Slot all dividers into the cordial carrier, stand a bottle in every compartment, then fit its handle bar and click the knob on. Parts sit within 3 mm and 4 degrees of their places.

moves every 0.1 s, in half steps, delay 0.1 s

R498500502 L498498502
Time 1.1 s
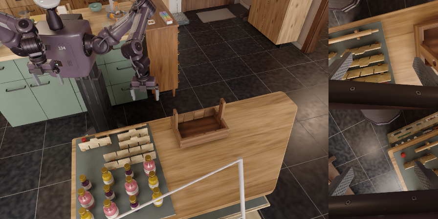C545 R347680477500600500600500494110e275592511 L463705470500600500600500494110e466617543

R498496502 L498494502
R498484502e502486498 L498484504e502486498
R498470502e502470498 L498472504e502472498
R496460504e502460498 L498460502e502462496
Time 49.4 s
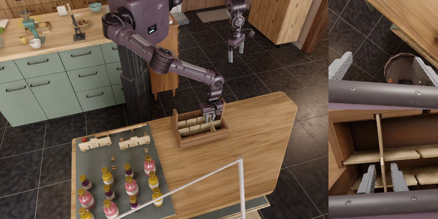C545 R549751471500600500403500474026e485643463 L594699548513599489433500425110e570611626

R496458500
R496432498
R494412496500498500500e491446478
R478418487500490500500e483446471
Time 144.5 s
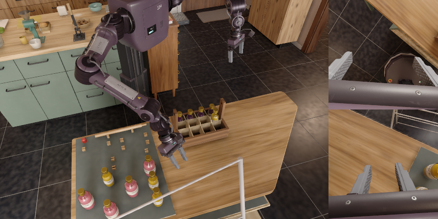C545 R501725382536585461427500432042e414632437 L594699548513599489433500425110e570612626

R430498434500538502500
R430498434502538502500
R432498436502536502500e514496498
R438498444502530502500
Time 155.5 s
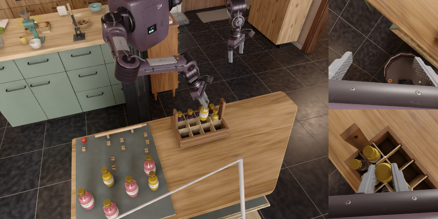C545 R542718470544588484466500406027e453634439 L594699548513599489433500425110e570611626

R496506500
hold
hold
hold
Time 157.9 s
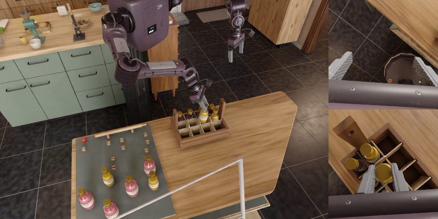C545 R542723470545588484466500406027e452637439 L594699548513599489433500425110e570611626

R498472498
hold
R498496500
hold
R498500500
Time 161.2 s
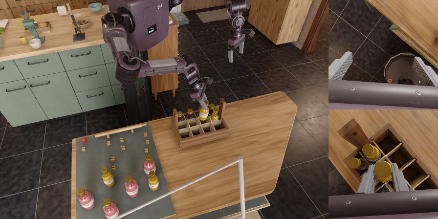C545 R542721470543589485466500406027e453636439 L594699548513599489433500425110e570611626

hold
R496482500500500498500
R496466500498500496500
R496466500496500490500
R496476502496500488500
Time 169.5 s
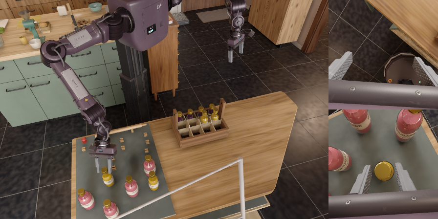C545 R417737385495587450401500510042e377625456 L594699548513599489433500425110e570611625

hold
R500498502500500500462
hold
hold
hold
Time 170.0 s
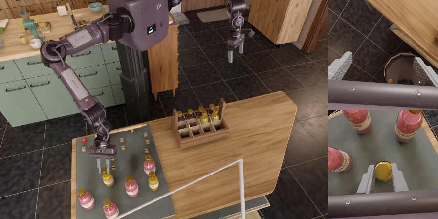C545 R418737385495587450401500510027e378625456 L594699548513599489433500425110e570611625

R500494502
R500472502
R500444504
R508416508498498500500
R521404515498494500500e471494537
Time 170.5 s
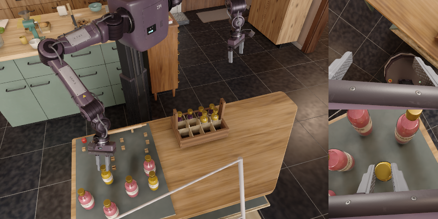C545 R418730385495587451401500510027e375624459 L594699547513599489433500425110e570611625

R545412528498488500500e479500525
R569432540500480500500e490504506
R586456547500474500500
R594474551500472500500
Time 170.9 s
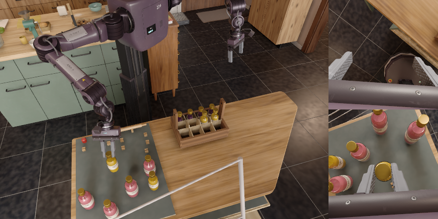C545 R429713392501587450400500498027e370623465 L594699548513599489433500425110e570611625

R596488555500472500500
R596494555500472500500
R594496555500472498500
R594496557500470498500
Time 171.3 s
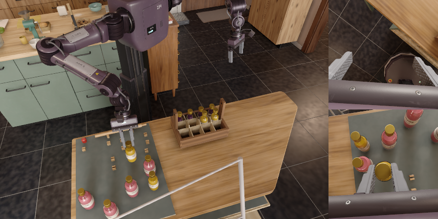C545 R450711403511587452403500477027e374623460 L594699548513599489433500425110e570611625

R594496557500470500500
R594496557500472500500
R594498557500472500500
R592498557500472498500
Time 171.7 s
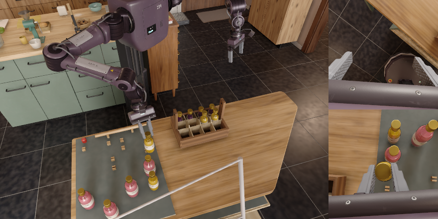C545 R471711415522587455410500456027e383625451 L594699548513599489433500425110e570611625

R592496561500472498500e567510460
R590496563500470500500e573508459
R588494563498470500500e579508465
R584496567500472500500e581506467
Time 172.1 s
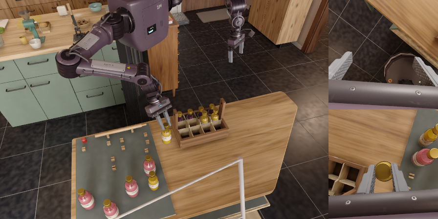C545 R494711430532587462424500435027e401628441 L594699548513599489433500425110e570611625

R582496569500472498500e581506475
R581498573500472498500
R577496577500472500500
R571496582500472500500
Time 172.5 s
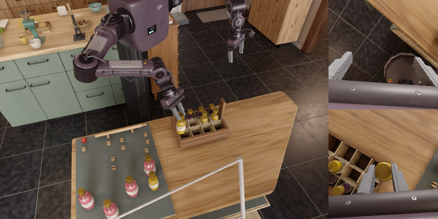C545 R510711444539587469437500422027e414629437 L594699548513599489433500425110e570612626

R563500586500472500500
R557504586500474498500
R542512567500480498500
R526518543500486500500
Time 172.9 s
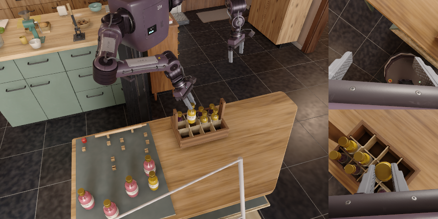C545 R524712462545587477454500411027e432632435 L594699548513599489433500425110e570612626

R511518520
R500514506e508502500
R496508500
hold
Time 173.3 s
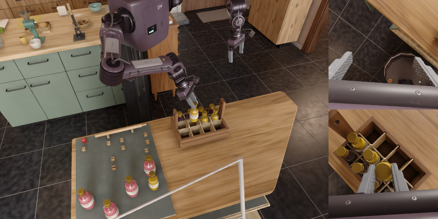C545 R527716466545587479458500409027e438634436 L594699548513599489433500425110e570611626

hold
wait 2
R496496500
R494496498
hold
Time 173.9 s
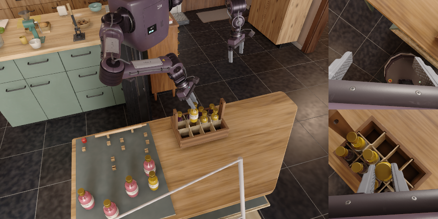C545 R527716466545587479458500409027e438634436 L594699548513599489433500425110e570611626

hold
hold
R498512500
R498528500
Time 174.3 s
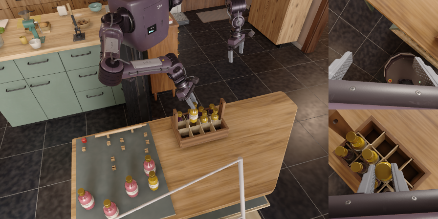C545 R526716466545587479458500409027e437634436 L594699548513599489433500425110e570611626

R496538502
R496542500502500500500
R496548500
R496552500
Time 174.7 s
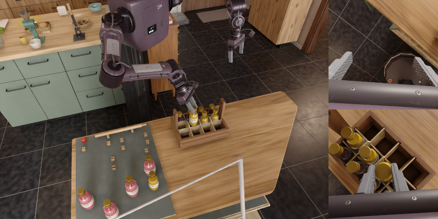C545 R527725466545587479458500409027e437638436 L594699548513599489433500425110e570611626

R496550502
R496540502
R496522502
hold
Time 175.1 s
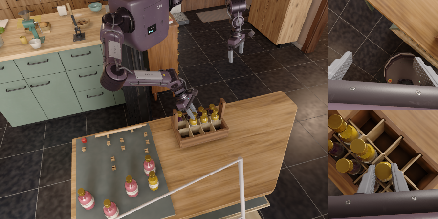C545 R527736466545587479458500409027e438643438 L594699548513599489433500425110e570611626

hold
R496498500500500498515
hold
hold
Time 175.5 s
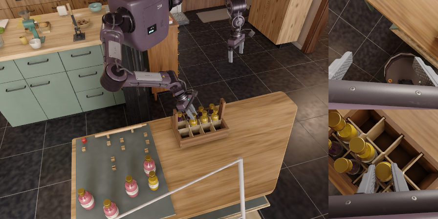C545 R526737466546587479458501409027e438643438 L594699548513599489433500425110e570611626

hold
hold
R498500500
R498496500
R498472500
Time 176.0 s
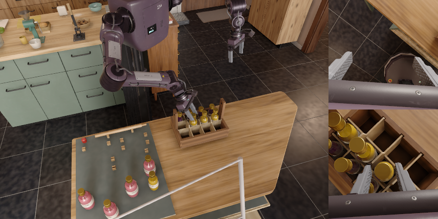C545 R526736466546586479458501409042e438643438 L594699548513599489433500425110e570611625

R498446500e500474494
R494436496500500502500
R488438486500504502500
R473460459502512504500
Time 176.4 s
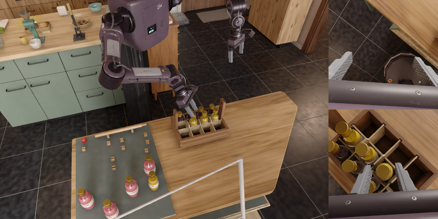C545 R526725465545587479458500409042e435637436 L594699548513599489433500425110e570611625

R456486431504518506500
R445500414504522508500
R439504408504524508500
R439504406504526508500
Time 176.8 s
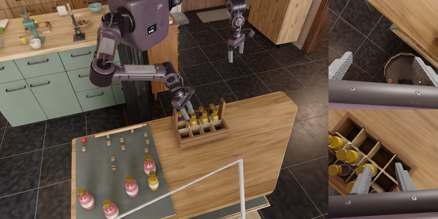C545 R518722452539589476447501415042e427635436 L594699548513599489433500425110e570611625

R439502408506526508500e460486505
R441502410506526508500e466484503
R441504410506526508500e470488503
R439504408506526508500
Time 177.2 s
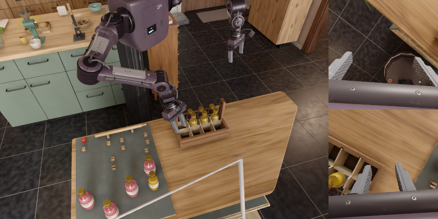C545 R505723431529592474431501427042e416631436 L594699548513599489433500425110e570611625

R439502408506526506500
R439502410506524506500
R439504412506524506500
R441504412508526506500
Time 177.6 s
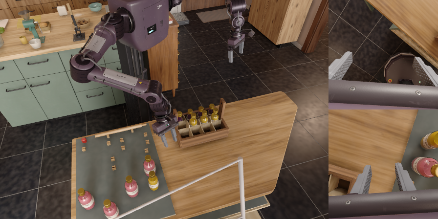C545 R492724411519595474419500442042e410630438 L594699548513599489433500425110e570611625

R441502410508526506500
R443500412508526504500
R445502416506524504500
R454502434506520504500e530498493
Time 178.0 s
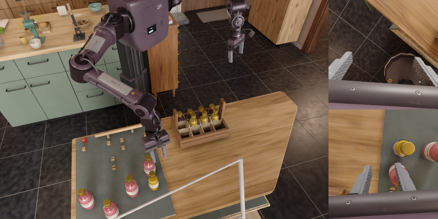C545 R480725390510597478409501459042e410630438 L594699548513599489433500425110e570611625

R466498453504514502500
R483496475
R494498494500502500500
hold
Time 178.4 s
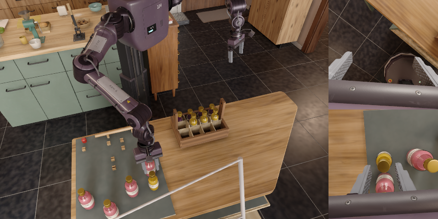C545 R472726379507598480405500469042e414630437 L594699548513599489433500425110e570611625

hold
hold
hold
R500500504
hold
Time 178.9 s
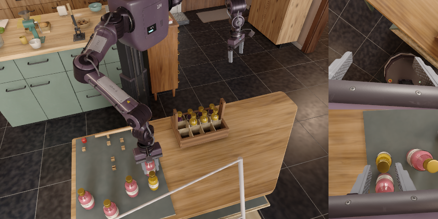C545 R472726379507598480405500469042e414630437 L594699548513599489433500425110e570611625

hold
hold
R498522504
R498546506
R498552504
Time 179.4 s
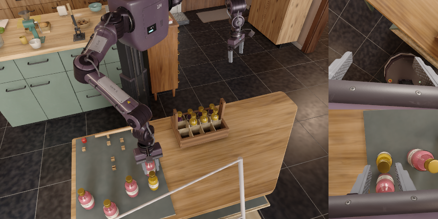C545 R472728379507598480405500469042e414631437 L594699548513599489433500425110e570611625

R500546502
R498528504
hold
hold
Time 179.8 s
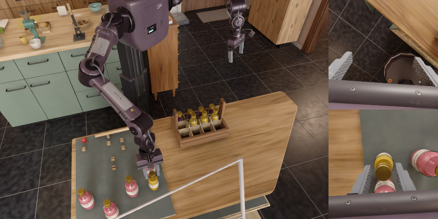C545 R472738379506598481405500469042e417635437 L594699548513599489433500425110e570611625

R498496502
R500496502500500500460
R500498502500500500460
R500498502500500500460
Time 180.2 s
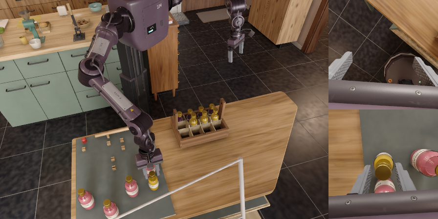C545 R472738380507598481405500469042e417635437 L594699548513599489433500425110e570611625

R498498502
R498498502498500500465
hold
hold
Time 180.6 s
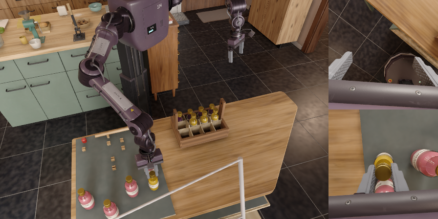C545 R472738380507598480405500469027e417635437 L594699548513599489433500425110e570611625

hold
R498494502
R498478502
R502460504
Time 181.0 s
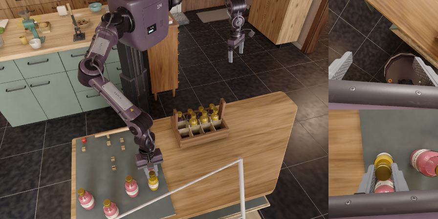C545 R472737380506598480405500469027e417635437 L594699548513599489433500425110e570611625

R510458514500494500500
R519468525500486500500
R535474541500476500500
R548476554500468500500
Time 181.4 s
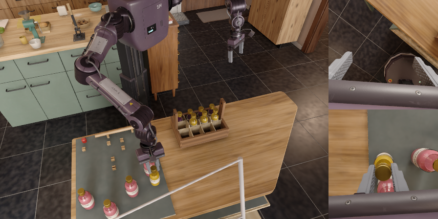C545 R475730383508598480407500463027e414632437 L594699548513599489433500425110e570611625

R556478558500464500500
R556480560500464500500
R554482562500464500500e518488495
R554482562500464500500
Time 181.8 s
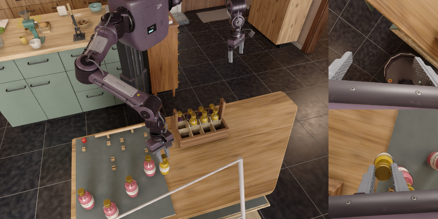C545 R489726397513598483423499436027e416630436 L594699548513599489433500425110e570611625

R552480560502464500500
R552480560502464500500
R554482560500464500500
R554482562500464500500
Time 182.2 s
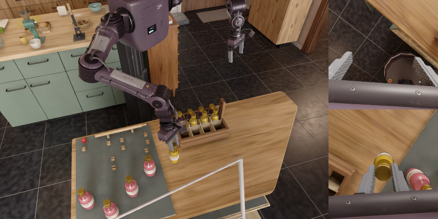C545 R501722410517598488443500418027e421629435 L594699548513599489433500425110e570611626

R552482562500464498500
R552482560500464498500
R552482560500464500500
R554480560500464500500
